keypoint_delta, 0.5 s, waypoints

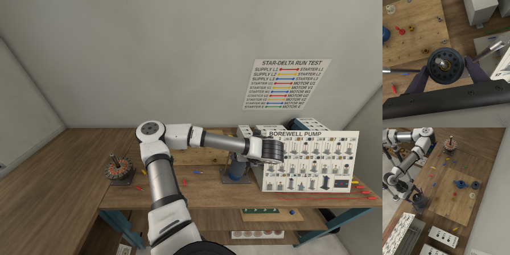R 233 464 395, -1 81 58, 100 1 1, 77. Base. Camera 623, 0 59 80, 100 0 0

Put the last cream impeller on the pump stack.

R494442459499500500499500500 B500500500
